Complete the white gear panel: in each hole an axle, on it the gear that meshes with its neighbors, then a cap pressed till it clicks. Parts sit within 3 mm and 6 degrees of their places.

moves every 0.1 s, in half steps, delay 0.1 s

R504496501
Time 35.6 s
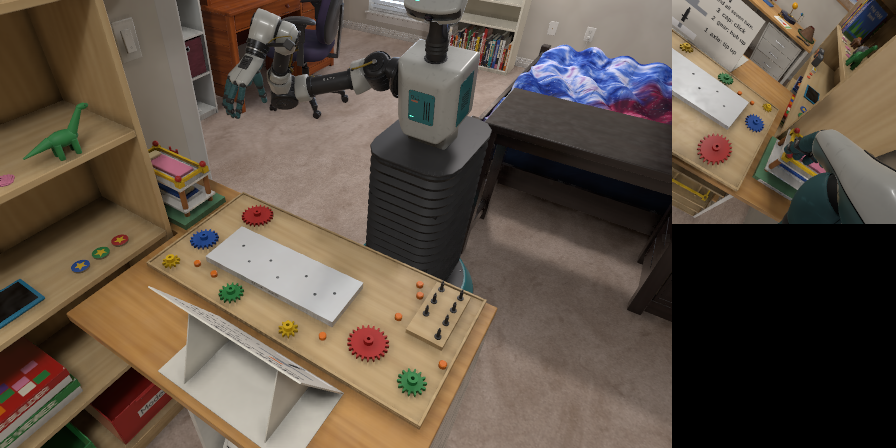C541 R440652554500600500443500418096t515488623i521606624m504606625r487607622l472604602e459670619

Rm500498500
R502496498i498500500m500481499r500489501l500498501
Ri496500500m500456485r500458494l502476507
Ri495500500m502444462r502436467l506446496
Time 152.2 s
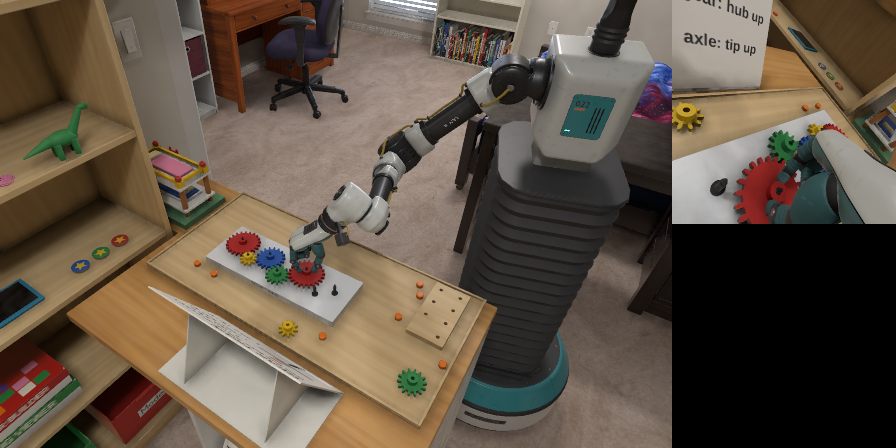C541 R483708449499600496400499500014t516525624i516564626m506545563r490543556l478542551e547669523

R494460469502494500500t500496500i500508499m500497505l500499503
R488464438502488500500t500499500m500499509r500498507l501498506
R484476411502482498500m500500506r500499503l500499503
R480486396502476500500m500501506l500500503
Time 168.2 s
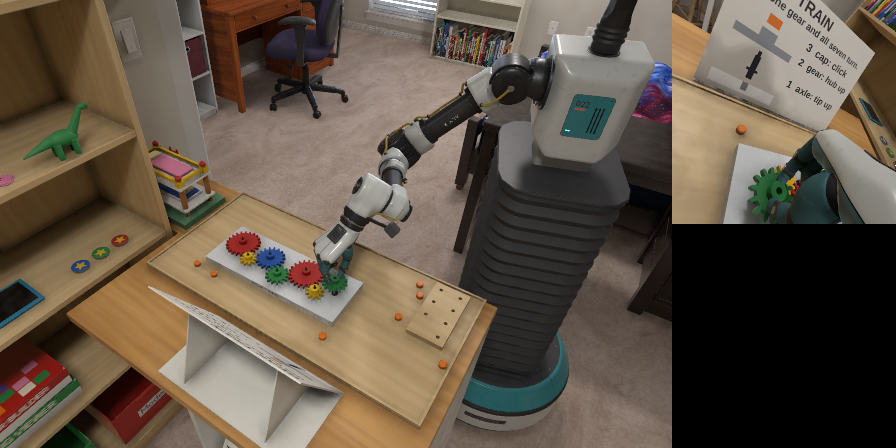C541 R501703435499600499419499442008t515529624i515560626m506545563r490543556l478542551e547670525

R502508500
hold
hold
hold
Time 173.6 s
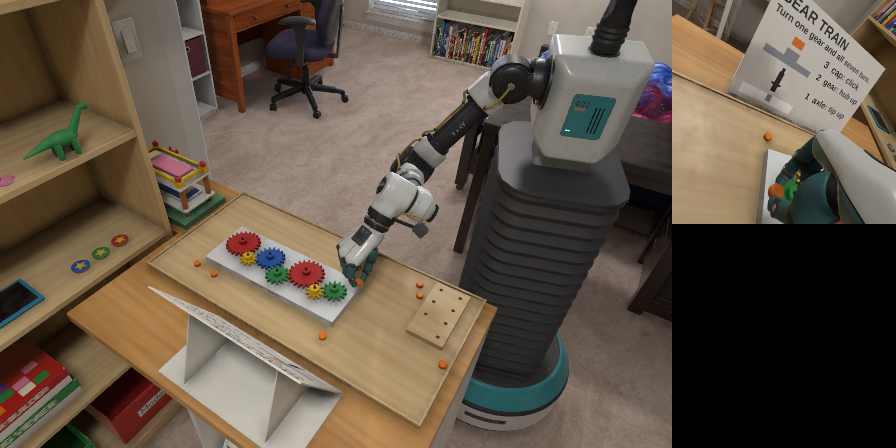C541 R510698431500600500421500439005t515531624i516559626m507544565r490541558l478541553e550673522

R453506520i502489496m500501499r500501499l500501499
R470510514
R485506506
R496500501r499502499
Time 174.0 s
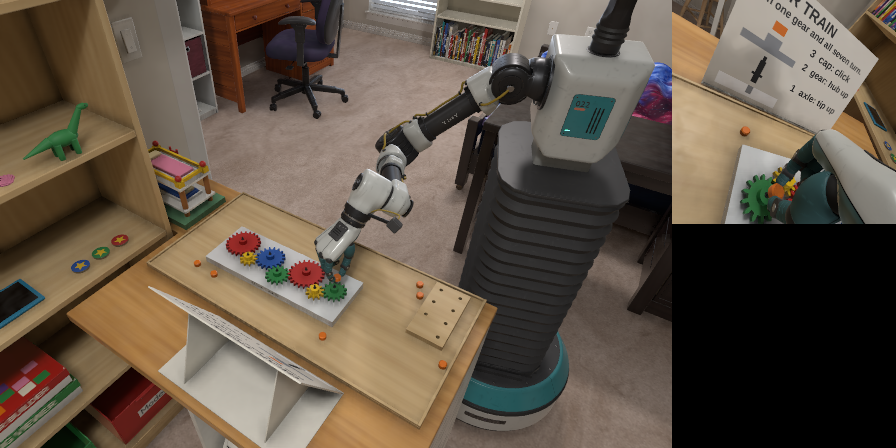C541 R501700435500600500421500439005t515531624i516559625m507545563r490542556l478542551e545667526

hold
R502498500500500502500
R502496500
hold
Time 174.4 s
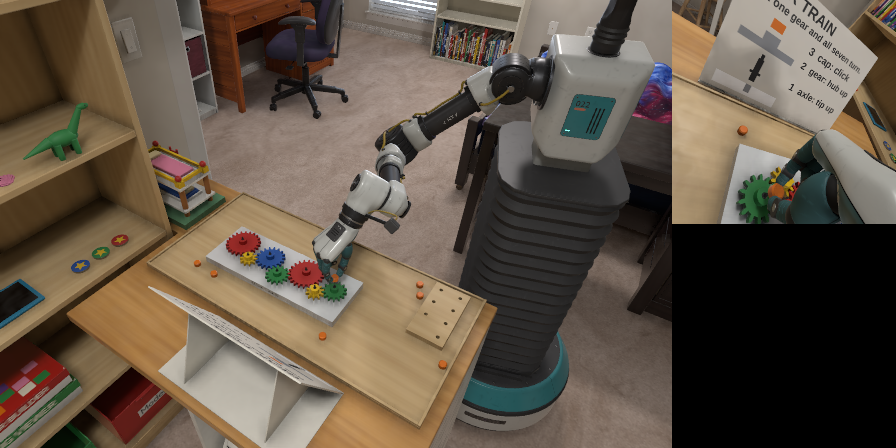C541 R501700435499600500421499439005t515531624i516559625m507545563r489543556l478542551e545667526

R502502500
R502512498
R502518498
R502514498
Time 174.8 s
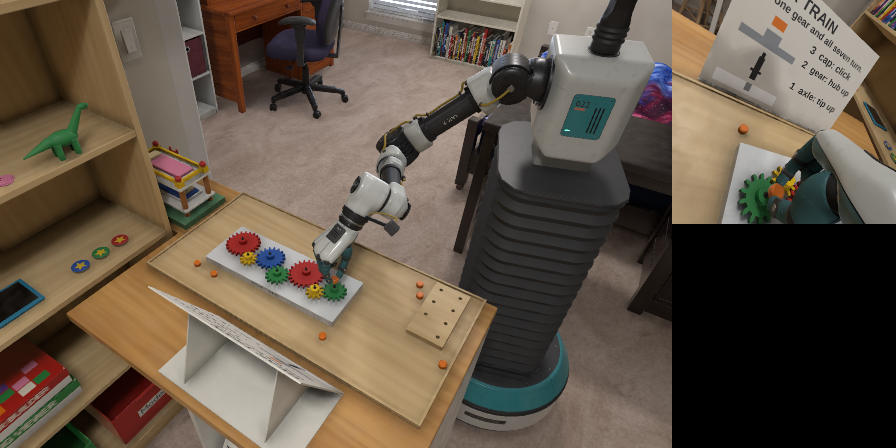C541 R501702435499600500421499439005t515531624i516559625m507545563r489543556l478542551e546668526

R502512500
R502512500
R502510500
hold
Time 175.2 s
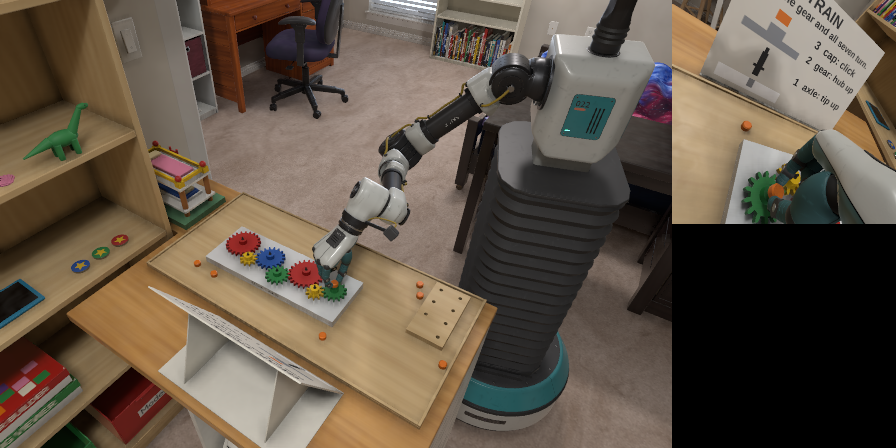C541 R501706435499600500421499439005t515531624i516559625m507545563r489543556l478542551e548670526

hold
hold
Rt501506498i501494498
R504494501t500499500i500499500
Rt500498500i500502500
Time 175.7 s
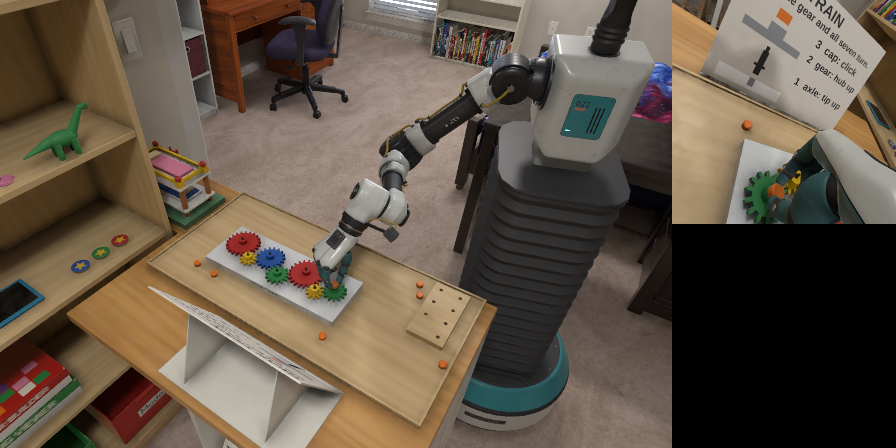C541 R501706435499600500421499439006t515531624i516559625m507545563r489543556l478542551e548671525

R506494501t500496500i500504500
R513488496t500492500i499511500m500500502r500499502l500499501
R522480487500498500500m500499505r501496503l501498505
R541478469500496500500t500496500m500499504r500499505l500499503
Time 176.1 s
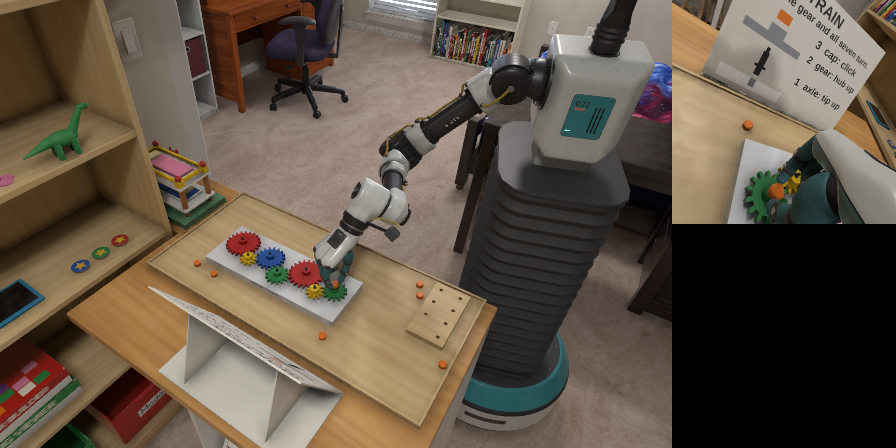C541 R502705435499600500421499439012t515527625i516563626m507545563r489543556l478542551e548671525

R559486456500492500500i500502500m499499507r500499503l501498504
R577492442500490500500t500501500m499500506r500501505l501498503
R585494437500486500500m500500503r500499505
R590496434500484500500m500500502r500499505l500500502
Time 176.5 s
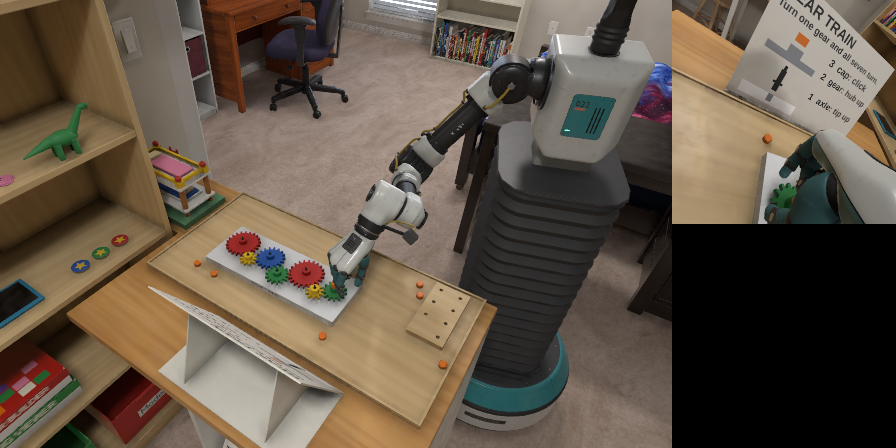C541 R514702424499600499424499434019t515523625i515571626m506543572r490541562l479538557e561682510

R590496434500484500500m500500502r500500502l500500501
R590498434500484500500r500500501l500500501
R590496434500482500500l501501501
R590498434500482500500
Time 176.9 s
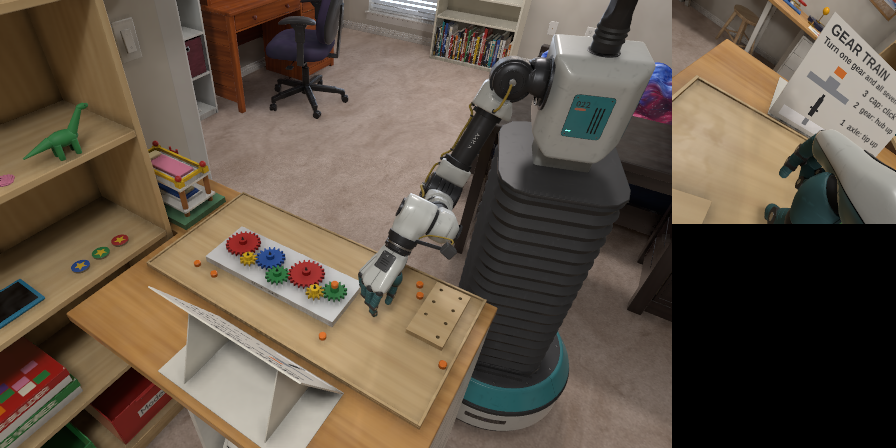C541 R532702410499600499433499426019t515523625i515571626m506543574r490540566l478538558e580688493

R590500434500482500500
R588504435500484500500l500500501
R585508437500486500500
R576516446500490500500
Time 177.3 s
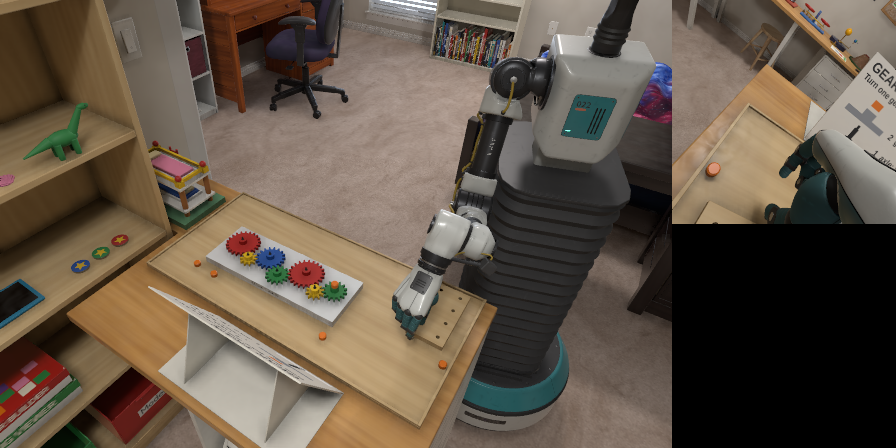C541 R549703396500600500442500419019t515523625i515571626m506543574r490540566l479539559e597687480

R563524456500492500500
R538532475500494500500
R518532488
R506520499
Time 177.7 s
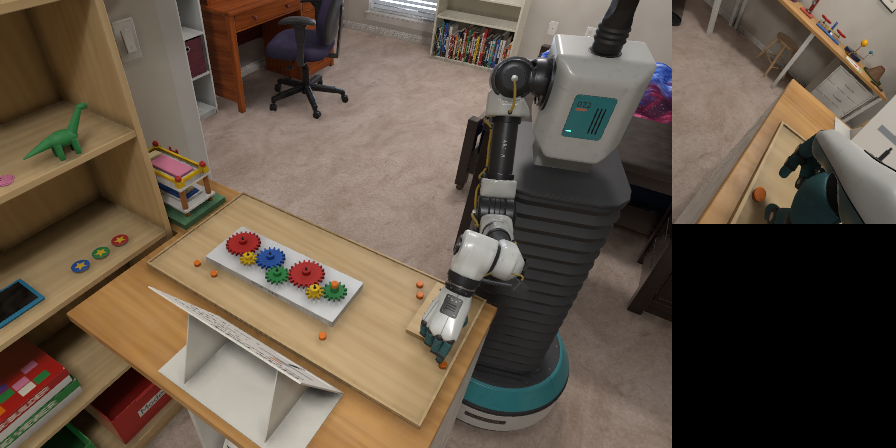C541 R559708388500600500446500416019t515523625i515571626m506543574r490540566l479539560e604686476

hold
hold
R502518502t500506500i500494500
R502536502
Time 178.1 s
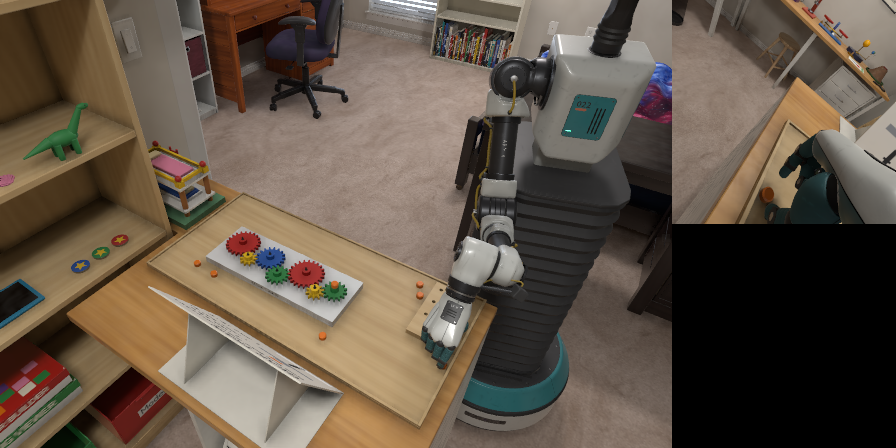C541 R560711388500600500446500416018t515523625i515570626m506543574r490540566l479539560e605687477

R502536502i500494500
R500518500t500505500i500493500
Rt500504500i500493500
Rt500504500i501493500
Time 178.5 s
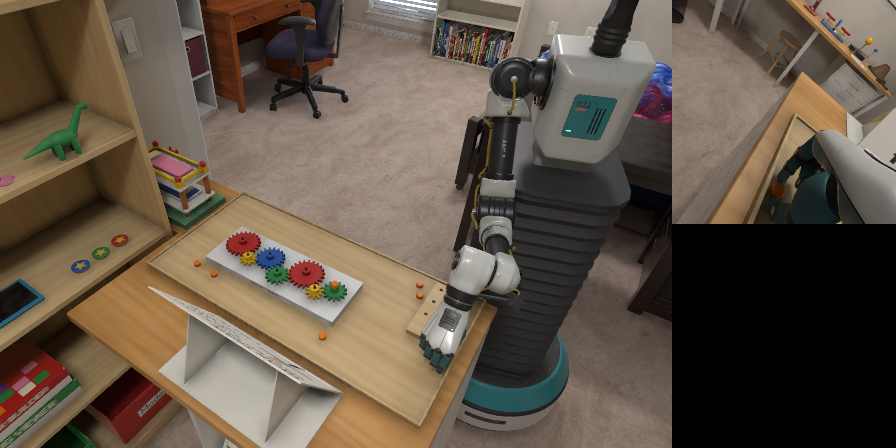C541 R559717388500600500446500416008t515530625i515563626m506543574r490540566l479539560e605688479

Ri501494499
R503496505t500504499i501492498l500500499
R501480504t500509497i501489496m500500498r500500498l500500498
R499460504t501513496i502487495m500500497r500500497l501500497
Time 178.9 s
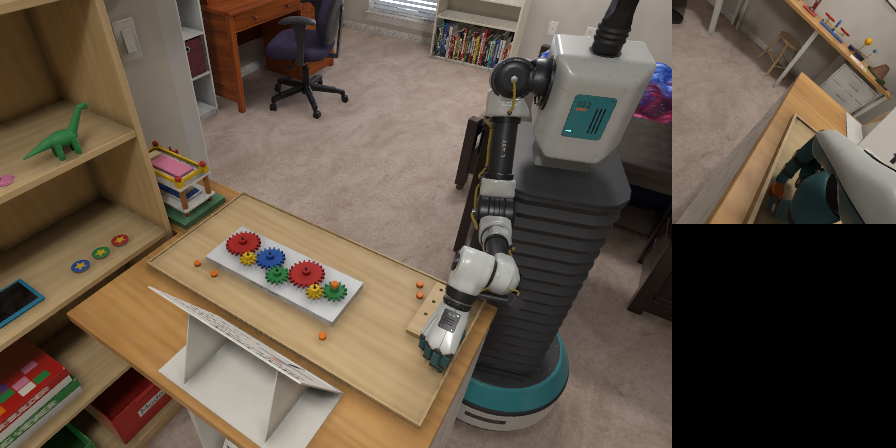C541 R559717388500600500446500416006t515531625i516561626m506543574r490540566l479539560e605688479

R489436509500502500500m500500497
R473426519t502514496i502488496m500500497r500500497l501501497
R449426533500504500500t502513496m500500497r500500497
R427438547500504500500m500500497l500500498
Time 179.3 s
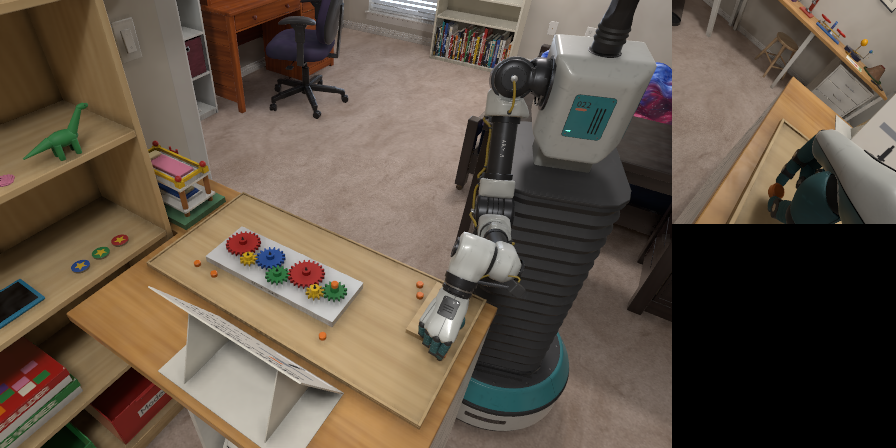C541 R556705391500600500446500416005t515531625i516559626m506544570r490540562l479540556e599687478

R414456557500506500500m500500497r500500497l500500498
R407474560500506500500
R405486562500506500500m500500497r500501497l500501498
R407492560500506500500
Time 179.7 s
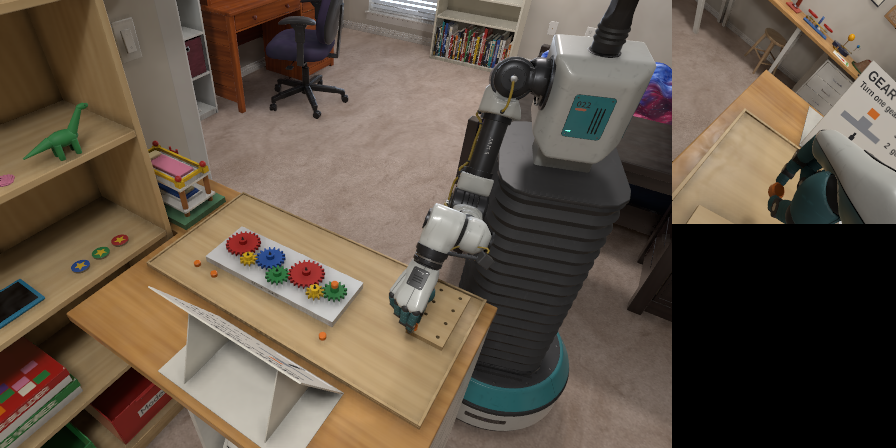C541 R538698402500600500442500418005t515532624i516559626m506544567r490540559l479540554e579686488

R407496562500506500500
R407496560500506500500m500501497r500501499l500501498
R405496562500508500500
R405496562500508500500
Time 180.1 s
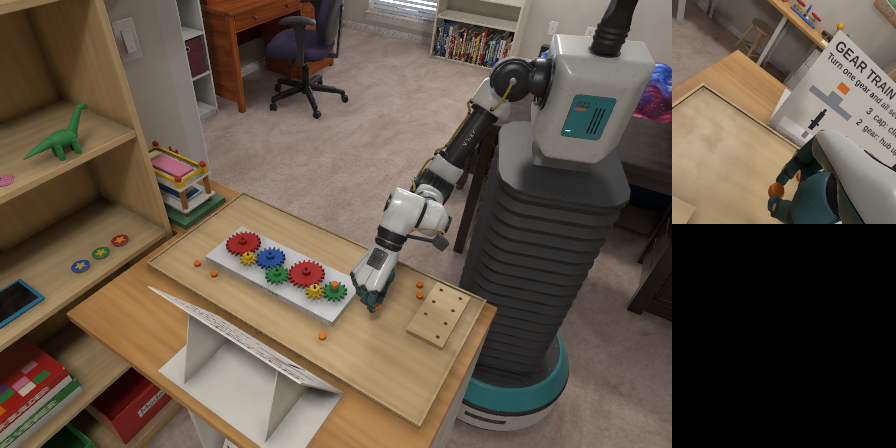C541 R519698415500600500439500421005t515532624i516559626m506544564r490541557l478541552e559680505

R405496562500506500500r499501499
R407496560500504500500
R416500555500504502500
R427502547500504502500
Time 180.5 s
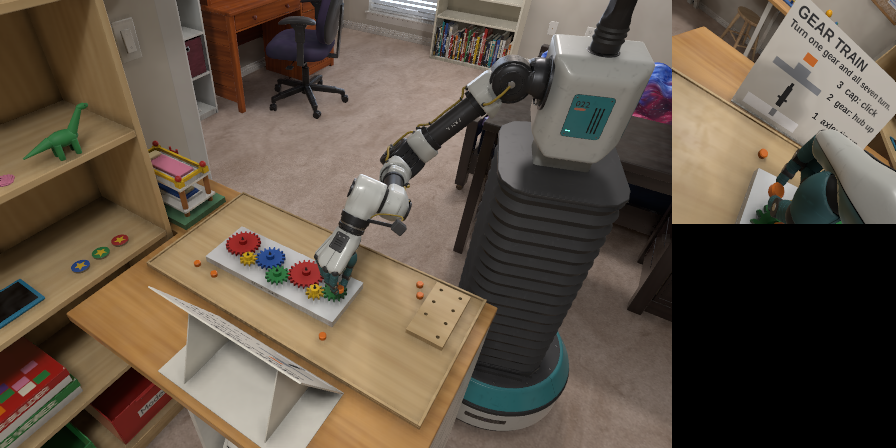C541 R502698426500600500436500423005t515532624i516559626m506545563r490542556l478541551e546670517

R447506535
R465508523
R484506512
hold
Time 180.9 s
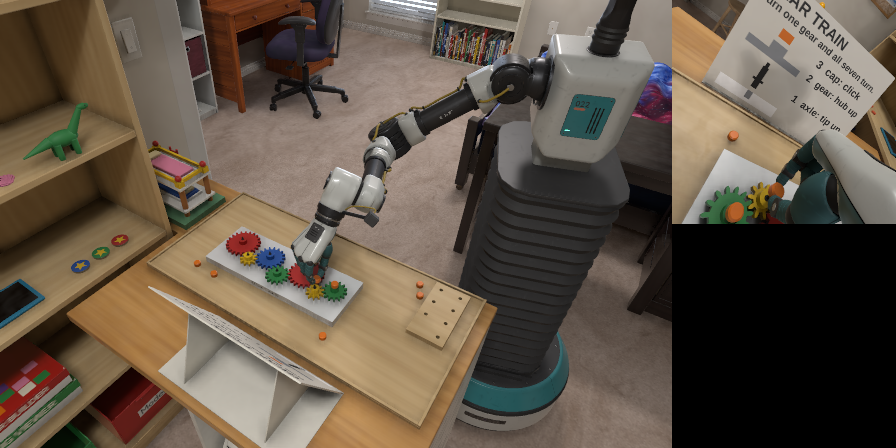C541 R489700434500600500435500424005t515532624i516559626m506545563r490542556l478542551e539660526

hold
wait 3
R504498501
hold
hold
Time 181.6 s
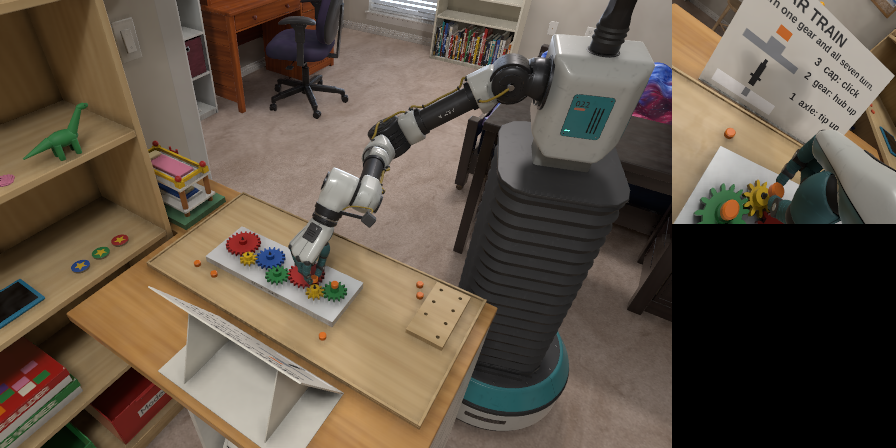C541 R489700434500600500435500424005t515532624i516559626m506545563r490542556l478542551e539660526

hold
R502506500
R504516499
R504518499
R502512500
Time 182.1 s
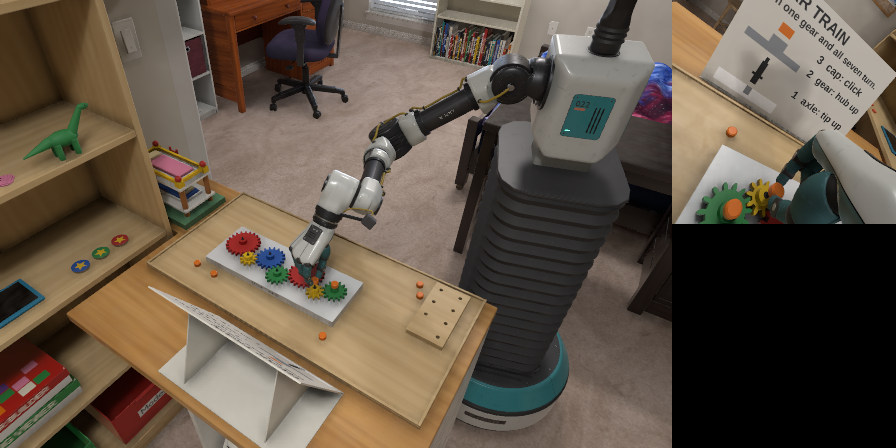C541 R489703434500600500435500424005t515532624i516559626m506545563r490542556l478542551e541662525

R502510502
R502510500
R502506500
R502500500
